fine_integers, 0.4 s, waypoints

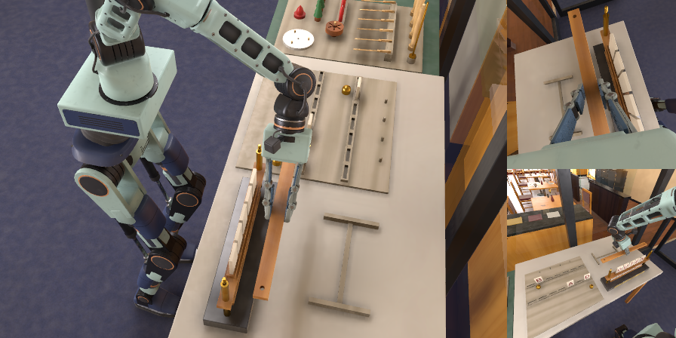R 476 -278 196, 2 -53 -85, -100 -1 -1, 29. Base. Camera 565 -934 1145, -14 62 -77, 98 22 0
47564,-27844,19643,19218,-19024,5620,2907,0,0,0

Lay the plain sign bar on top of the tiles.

43324,-28670,22101,19164,-19014,5514,90,-4,-3,-1
